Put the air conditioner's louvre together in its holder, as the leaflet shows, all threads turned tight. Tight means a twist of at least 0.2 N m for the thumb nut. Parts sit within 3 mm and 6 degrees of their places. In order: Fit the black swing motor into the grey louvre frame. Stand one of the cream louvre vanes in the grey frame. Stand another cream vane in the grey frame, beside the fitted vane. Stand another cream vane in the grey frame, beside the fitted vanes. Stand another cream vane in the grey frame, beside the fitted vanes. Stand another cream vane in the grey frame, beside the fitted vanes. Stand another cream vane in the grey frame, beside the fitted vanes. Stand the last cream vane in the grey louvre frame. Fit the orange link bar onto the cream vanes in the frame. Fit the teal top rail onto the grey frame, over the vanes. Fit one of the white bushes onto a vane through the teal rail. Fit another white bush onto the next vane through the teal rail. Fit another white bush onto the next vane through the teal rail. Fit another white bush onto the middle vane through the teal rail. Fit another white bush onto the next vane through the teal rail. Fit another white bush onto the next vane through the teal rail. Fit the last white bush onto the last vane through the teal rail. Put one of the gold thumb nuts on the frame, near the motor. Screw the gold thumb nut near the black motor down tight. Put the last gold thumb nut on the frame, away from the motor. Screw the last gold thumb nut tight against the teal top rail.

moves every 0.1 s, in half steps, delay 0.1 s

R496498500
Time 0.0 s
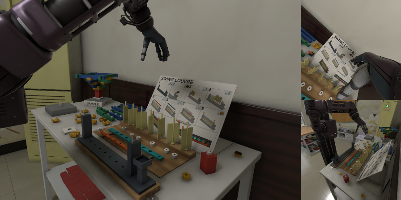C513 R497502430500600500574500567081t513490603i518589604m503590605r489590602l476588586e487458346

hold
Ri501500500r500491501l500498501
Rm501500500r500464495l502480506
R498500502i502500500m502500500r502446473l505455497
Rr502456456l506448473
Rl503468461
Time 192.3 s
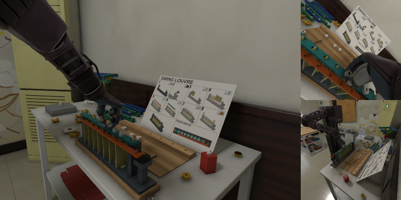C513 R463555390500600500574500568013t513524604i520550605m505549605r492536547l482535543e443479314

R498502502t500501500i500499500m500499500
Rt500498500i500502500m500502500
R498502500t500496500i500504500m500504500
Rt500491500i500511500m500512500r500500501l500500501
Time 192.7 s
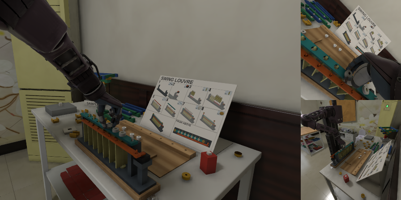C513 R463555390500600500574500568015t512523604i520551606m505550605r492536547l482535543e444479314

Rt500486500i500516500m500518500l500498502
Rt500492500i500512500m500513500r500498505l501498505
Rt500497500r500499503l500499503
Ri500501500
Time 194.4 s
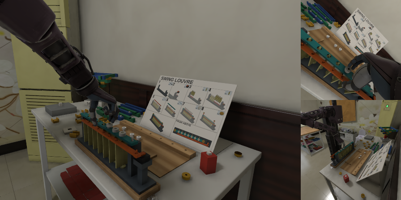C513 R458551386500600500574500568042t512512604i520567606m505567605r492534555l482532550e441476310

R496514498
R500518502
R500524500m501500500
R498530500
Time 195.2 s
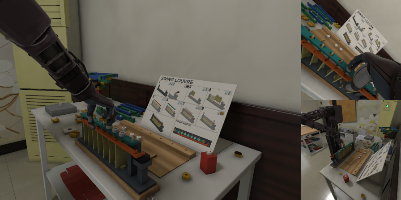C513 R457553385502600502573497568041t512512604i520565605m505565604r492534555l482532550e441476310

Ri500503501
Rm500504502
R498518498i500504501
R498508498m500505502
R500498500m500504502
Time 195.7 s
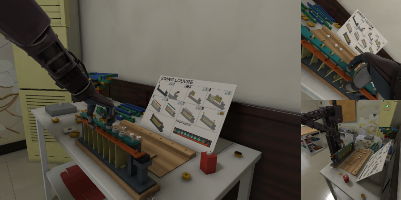C513 R457553385502600502573497568041t512512604i520566605m505566605r492534555l482532550e441476310

R502488502i500503501m500504502
R511480523
R521478547498500500500i500499500m500499500
R537496578i500497499m500497499
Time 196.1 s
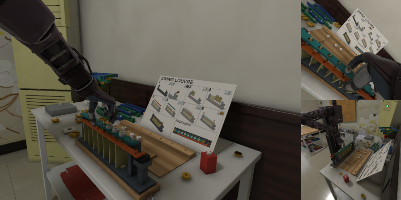C513 R459550387500600500574500568045t512512604i520569606m505570607r492534555l482532550e441476310

R552516601
R560540610e544554599
R560556610
R556568605
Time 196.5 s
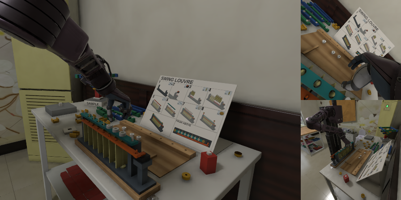C513 R469555406499600499574501568042t512512604i520566605m505567606r492534555l482532550e449485324

R552574603
R550574597
R547570589
R534558566
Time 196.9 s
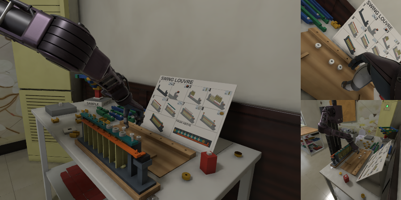C513 R480569426499600499574501568042t512512604i520566605m505567606r492534555l482532550e452496347

R520542539
R507526516
R502514504
hold
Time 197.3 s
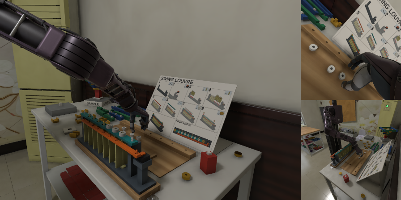C513 R483577433500600499574501568042t512512604i520566605m505567606r492534555l482532550e451502359

R498502500
hold
hold
hold
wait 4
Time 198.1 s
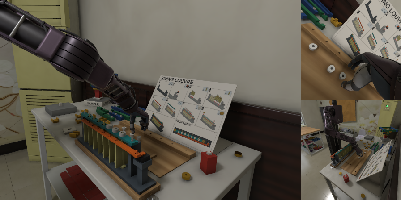C513 R484578433500600500574500568042t512512604i520566605m505567606r492534555l482532550e450503360

R498498498
hold
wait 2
R498514502t500505500i500495500m500494499
R500528504e495508518
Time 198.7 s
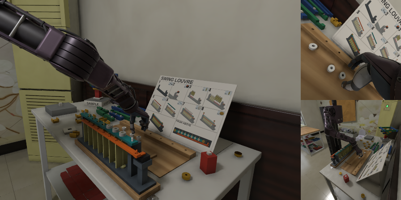C513 R484577433500600500574500568042t512512604i520566605m505567606r492534555l482532550e450503359

R498538504i500495500m500495500
R500536502t500504500i500496500m500495500
R498528500t500504500i500496500m500496500
R498514500t500504500i500496500m500495500
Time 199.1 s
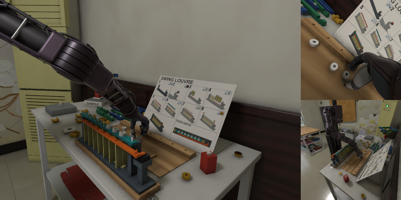C513 R484584434500600499574501568031t512517604i520560605m505560605r492534555l482532550e449505363

Rt500504500i500496500m500495500
Rt500504500i500496500m500495500
R498500500t500505500i500496500m500495500
Rt500505500i500496500m500495500
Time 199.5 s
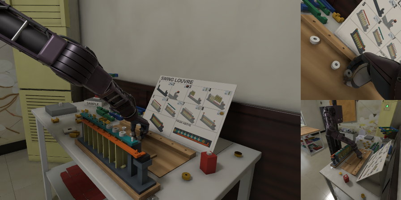C513 R484586434500600500574500568021t513522605i520556605m505554605r492534555l482532550e448506364

Rt500504500i500496500m500495500
Rt500499500m500499500
R498494500t500506498i500498499m500498498
R496488498t501512497i499497499m500497498r500500498l500501499
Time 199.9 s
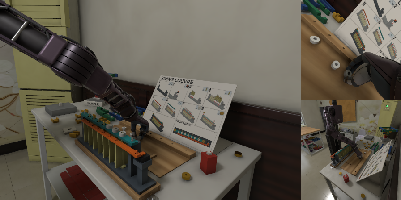C513 R484586434500600500574500568015t512523605i520552605m505550606r492534555l482532550e448506364

R491472489502496500500t502516495i499496498m500495497l500500498
R479456477502490500500t501514496i499494498r500500497l501500498
R465436456500482500500i499493498m499493498l501500498
R450424437500474500500i499492498r500500498l501500498
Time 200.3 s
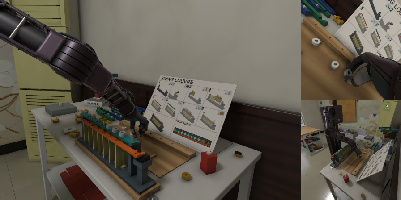C513 R482582432500600500572500570013t513526604i520553605m506551605r492534553l482533548e450504359

R440416422500468500500r500500498l500500498
R435416418500466500500
R433414416500466500500m500494497r500500498l500500498
R433416418498466502500
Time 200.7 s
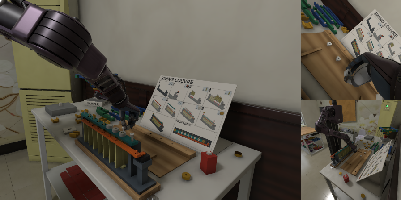C513 R472566418501600501557499582012t513526604i520552605m505550605r492534551l483533546e452493338

R435424420498466502500r500500498l500501498
R440436424500468502500
R451462441500476502500
R466488460500484502500r499501499l500501499
